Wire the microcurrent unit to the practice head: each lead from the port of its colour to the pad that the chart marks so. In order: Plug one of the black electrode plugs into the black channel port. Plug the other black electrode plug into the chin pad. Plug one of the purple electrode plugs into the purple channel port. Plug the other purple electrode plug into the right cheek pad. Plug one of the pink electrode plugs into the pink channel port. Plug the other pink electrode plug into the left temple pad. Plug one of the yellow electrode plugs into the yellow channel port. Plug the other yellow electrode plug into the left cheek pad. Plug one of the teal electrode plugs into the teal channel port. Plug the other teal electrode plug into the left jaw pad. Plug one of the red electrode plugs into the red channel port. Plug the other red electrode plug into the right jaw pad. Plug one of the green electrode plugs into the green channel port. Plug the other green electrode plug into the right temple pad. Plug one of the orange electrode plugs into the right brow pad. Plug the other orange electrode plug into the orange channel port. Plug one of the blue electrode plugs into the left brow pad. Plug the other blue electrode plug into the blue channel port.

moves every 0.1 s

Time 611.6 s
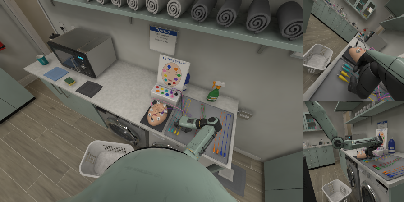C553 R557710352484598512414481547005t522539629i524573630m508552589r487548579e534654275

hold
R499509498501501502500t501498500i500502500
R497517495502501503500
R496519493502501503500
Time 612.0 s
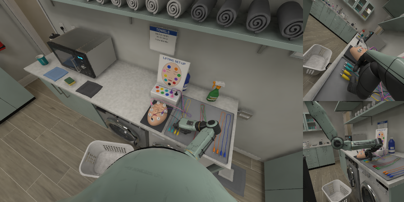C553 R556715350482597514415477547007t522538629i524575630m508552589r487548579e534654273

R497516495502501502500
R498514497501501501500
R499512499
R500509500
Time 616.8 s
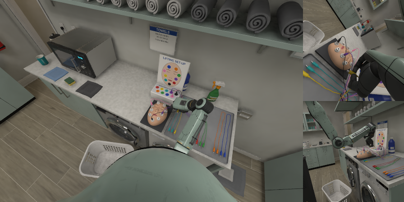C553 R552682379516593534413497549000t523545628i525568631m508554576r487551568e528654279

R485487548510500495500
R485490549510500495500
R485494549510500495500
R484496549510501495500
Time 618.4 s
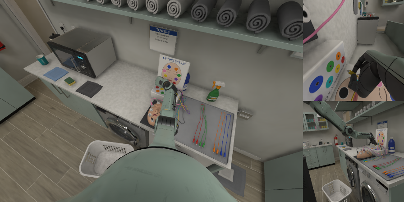C553 R530692452537559572413496549000t523545628i525568631m508554576r486551568e521632318

R498518505
R500510501501501499500
hold
hold
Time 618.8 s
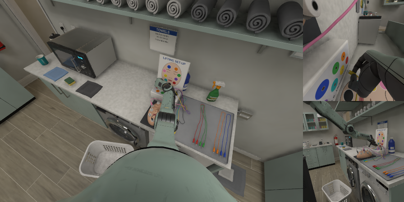C553 R530695453538557572413496549000t523545628i525568631m508554576r486551567e521628321

hold
hold
hold
hold
hold
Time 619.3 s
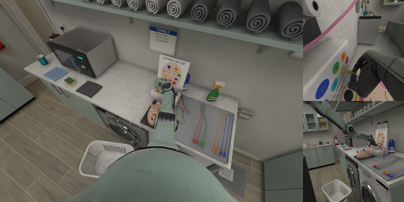C553 R530695453538558572413496549000t523545628i525568631m508554576r486551567e521628321

R500501499
R501506499
R502511498499500499500
R502511499
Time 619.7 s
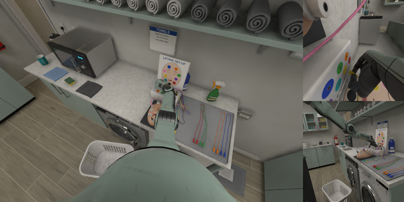C553 R531699453539558572413497549000t523545628i525568631m508554576r486551567e521627322

R500509499
R500505498
R500504495
R500504494
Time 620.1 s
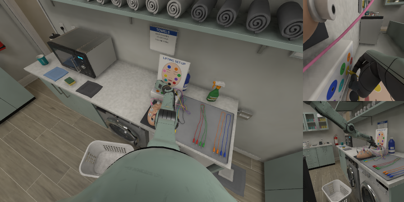C553 R531700452539558572413497549000t522545627i525568631m508554576r486551567e522626323

R500504494t503518491
R498505493
R497505491
R496505489
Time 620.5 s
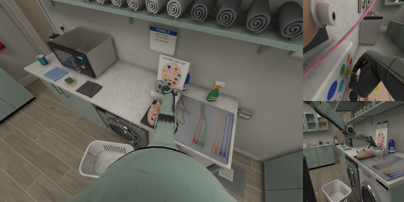C553 R530699450539557572413497550000t522545628i525568631m508554576r486551567e520630319

R496505488
R496505488
R496505489
R499505495
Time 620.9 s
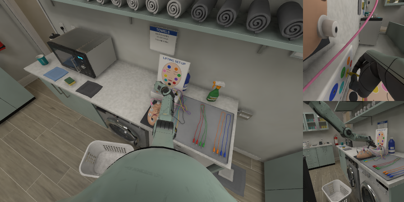C553 R529699448539557572413497549000t520545629i525568631m508554576r486551567e519635314

R501505500
R501505500
R500505498
hold
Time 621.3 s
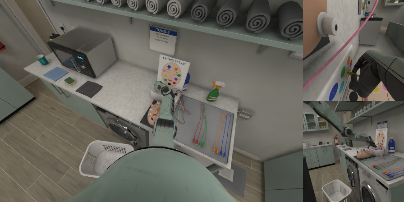C553 R529699449539557572413497549000t521545628i525568631m508554576r486551567e519634316

hold
R500505497
hold
R500504499
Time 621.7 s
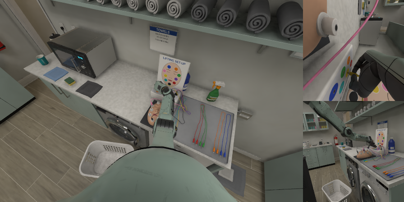C553 R529699449539557572413497549000t521545628i525568631m508554576r486551567e519634315

R500503500
R497503498
R496503496t506518490
R497504494
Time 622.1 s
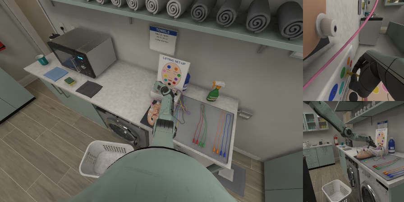C553 R528699448539557572413497549000t522544629i525568631m508554576r486551567e519635315

R500504493
R503504496
R505504500
R503505502
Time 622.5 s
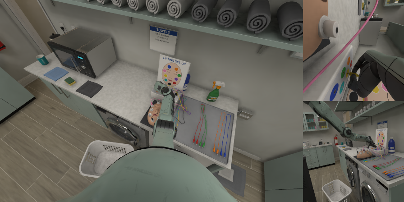C553 R529699448539557572413497549000t523544629i525568631m508554576r486551567e520635315

R501505502
R499504499
R499504497
hold
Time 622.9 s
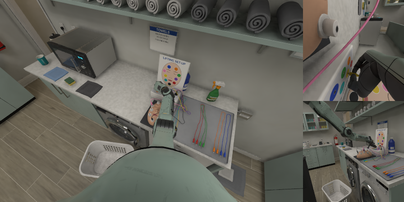C553 R529700448539557572413497549000t523544629i525568631m508554576r486551567e519634315

hold
Rt504520490i505478483
Rt504520489i505477482
R500507498t504521489
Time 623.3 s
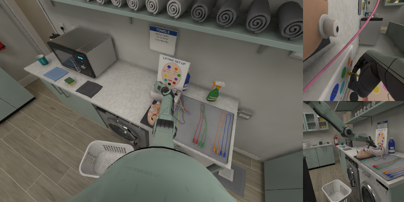C553 R529700448539557572413497549000t523544629i524568631m508554576r486551567e519635315

R500510497
R500512497
R500513497
R500515497
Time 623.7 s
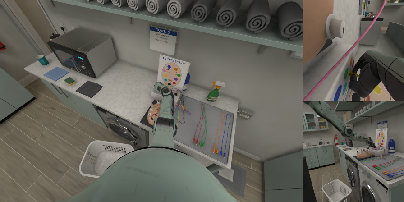C552 R529702449539557572413497549000t522544629i524568631m508554576r486551567e520633317

R500514496
R499514496t504522486i505478485
hold
hold
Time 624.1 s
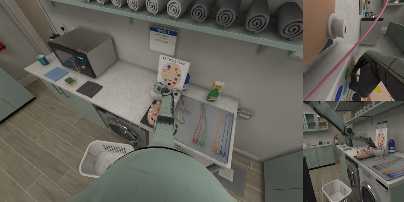C552 R529702449539557572413496549000t520544628i524568631m508554576r486551567e520632319

hold
R500506497
R500501498
R500499498
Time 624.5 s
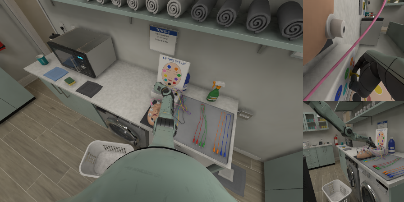C553 R528702448539558572413497549000t521544628i524568632m508554576r486551567e519633316

R500497498
hold
hold
hold
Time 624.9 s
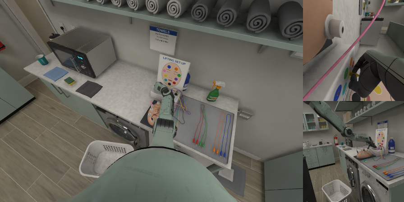C553 R528701448539558572413497549000t522544628i524568632m508554576r486551567e519634315

hold
hold
R500500499t502514492i503486491
R500502499t500502499i500497499
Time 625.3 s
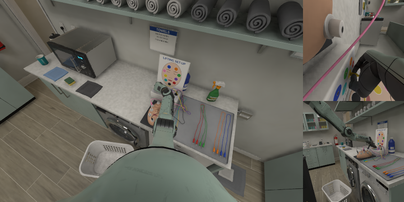C553 R528701448539558572413497549000t521544628i524568632m508554576r486551567e519634316

Rt500499500i500501500
R500499499
R500487500t501499500i500501500
R501474499500500501500t500498500i500501500
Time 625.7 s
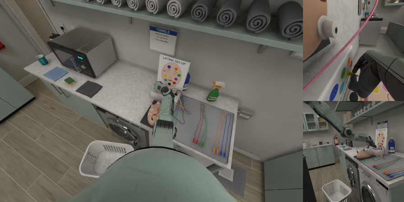C553 R528698447539558572413497549000t522543629i524570632m508554576r486551567e519635314

R502469491498499503500t500495500i499504500
R504471483495499504500t500496500i499505499m500499504r500499504
R505473480494499504500t501498500i500503499m500499508r500499506
R507477472493499506500m500498509r501499506
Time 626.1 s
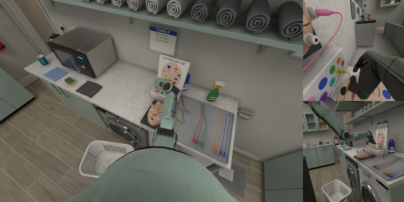C553 R530685440534565568412495548005t522539629i524574631m508552582r486550572e519641307

R509482463491499507500m500500507r501499507
R511486456491498507500m500500505r500499506
R512489451491498507500r500499505
R512493449490498508500m500500502
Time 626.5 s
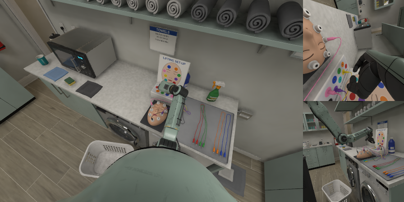C553 R534680419525577559412492547005t522539629i524574631m508552588r486549579e522648296

R512496449489498509500
R512499449489498508500
R512502449489498508500
R512505449489498508500i500499499
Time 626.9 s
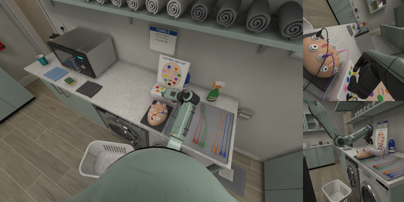C553 R540680396514587547412489546005t522539629i524574631m508552589r487549579e524653285

R512507449489498508500m500500501
R513510450489497509500
R514513451489497509500
R514517453489498508500
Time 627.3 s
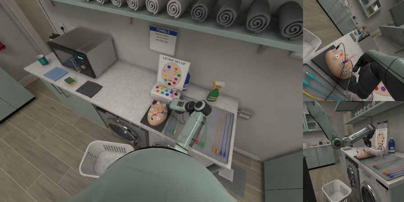C553 R545685373501594533412485545004t522539629i524573630m508552590r487549579e526655277

R513523454489498508500
R513530459489498508500
R512537466490498508500
R511541478491498507500
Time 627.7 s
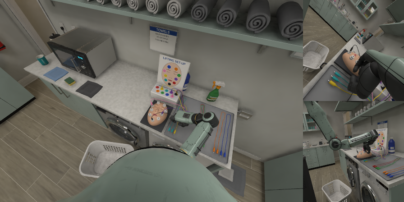C552 R550699355489598519413481546004t522539629i524573630m508552590r487549579e528656272

R509541492492498506500
R505531500494498504500
R502514502
hold
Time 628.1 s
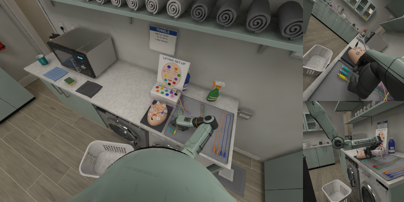C553 R552710354483598512413480545004t522539629i524573630m508552590r487549579e532654275

hold
R499499499
hold
Rt500499500i500501500
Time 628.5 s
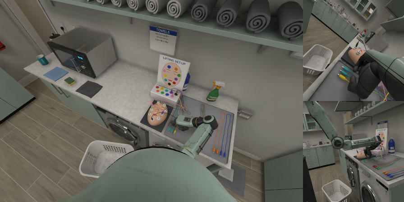C553 R552710354484598512413480545004t522539629i524573630m508552590r487549579e532654275

R498505499500500501500t500498500i500502500
R496513496501500502500
R494517494502500503500
R494517494502500503500
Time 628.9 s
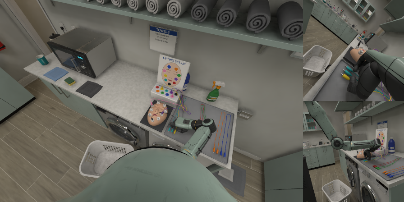C553 R550715353480597513414476545007t522537629i524575630m508552590r487549579e532655274

R496516496
R499513498
R500510499
R500507500
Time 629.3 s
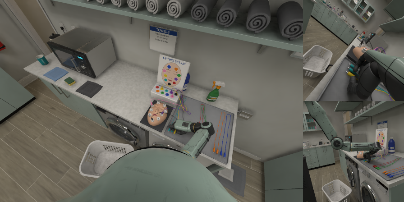C553 R549721352479597514414475545007t522537629i524575630m508552590r487549579e532655274

R502504499
R505503498500500499500
R506503497499500497500
R507502497498500496500
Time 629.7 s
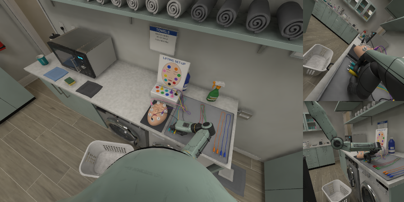C552 R552722351482598513413478545007t522537629i524575630m508552590r487549579e532655274

R506503497497500495500i499500501
R506502498496500493500
R505502498496500491500
R505503497495500491500
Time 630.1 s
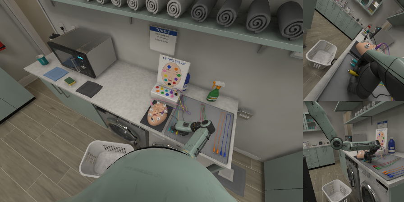C553 R555722350493599508412490546007t522537628i524575630m508552590r487549579e531655274

R504505497496500493500
hold
R500506500498500498500
Ri500500501
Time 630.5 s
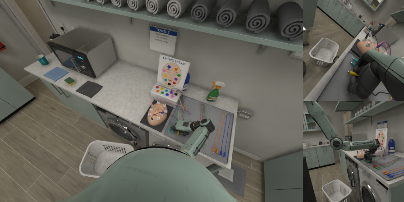C552 R556722349497600505411495546007t522537629i524574630m508552590r487549579e530655274

hold
Rt500501500i500500501
Rt500504500i500496501
hold
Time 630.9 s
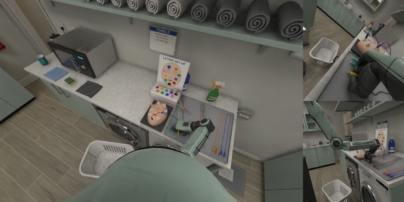C552 R556722349497600505411495546003t522540629i524571630m508552590r487549579e531655274

Rt500504500i500496501
Rt500503500i500496501
Rt500498500i500500501
Rt500500499i500499499m500500499r500500499
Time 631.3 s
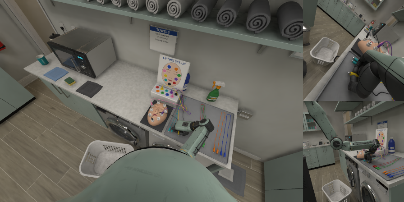C553 R556723349498600505411496546001t522540629i524569631m508552590r487549579e530655274

Rt501503498i501498498m500499496r500500496
hold
R500498499t500504499i500497499m500500496r500500496
R500494499m500500496r500500497
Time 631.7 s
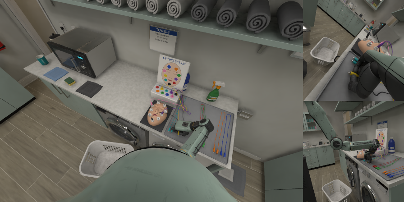C553 R556723349498600504411496546000t522542628i525568630m508552585r487549575e530655273

R500491500i500496499m500500496r500500497
R500489500m500500496r500501497
R500489500m500500496r500501497
R500490500t501504499i501496498m500500496r500501497
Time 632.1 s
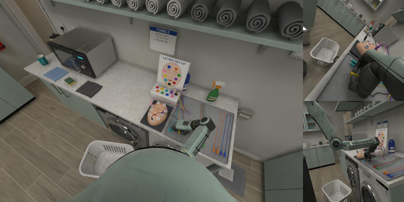C553 R556718349498600504411496546000t522542628i525568630m508552580r487550571e530656273

hold
R500498500m500501498r500501497
hold
hold
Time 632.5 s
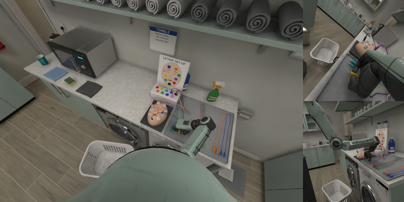C553 R556717349498600504411496546000t523542628i525568630m508553577r487551568e530656273

R498483501505498497500m500502498r500501499
R495464502509497495500t501509496i502491495m500501500r500500502
R489456504511496493500t502516492i503484491m500500501
R484454509512496492500t503520489i504480488m500500501r500500501
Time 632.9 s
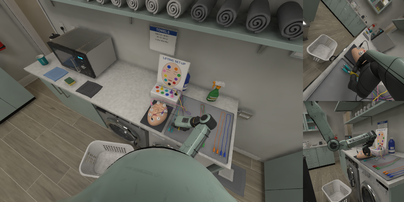C553 R553702351506598518409498541000t523544628i525567630m508553577r487551569e525658269

R478458516513496492500
R472463521513496493500t502520489i504480487m500501499r500501499
R467470525513496493500
R464477528513495492500m500500499r500500499
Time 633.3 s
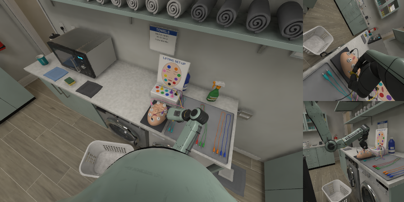C553 R541686361516591537407502535000t523544628i525567631m508554576r487552568e519659265

R462483530513495492500
R460488531513496493500
R459493532514496493500
R459498532514495492500
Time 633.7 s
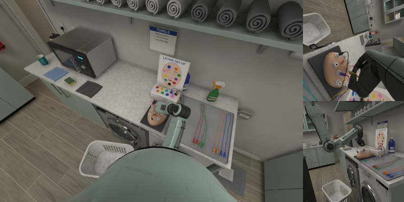C553 R523681376524580555405507530000t523544628i525567631m508554576r487552568e513660264

R460502532514495492500
R460505533514495493500
R460508532514495492500
R462513530514496492500
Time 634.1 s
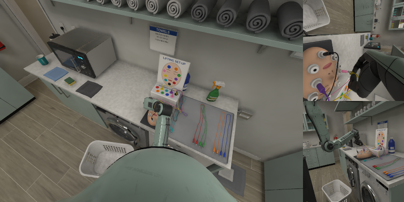C553 R506683391529564571404514526000t523544628i525567631m508554576r487552568e509661264

R475522521510497495500
R489528511506498497500
R498520504
R500509500
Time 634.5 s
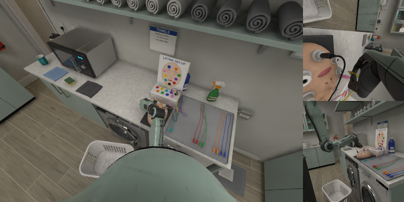C553 R501691396530557577405516525000t523544628i525567631m508554576r487552568e507661263

hold
R500501500501499500500
hold
hold
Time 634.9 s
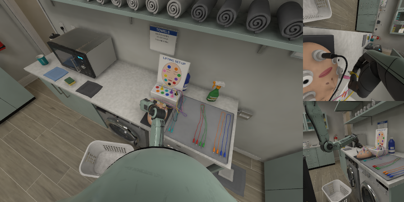C553 R501691396529556577404516524000t523544628i525567631m508554576r487552568e507661262

R504506498t502519490i504479486
R508512495
R507512496500501500500
R504508498
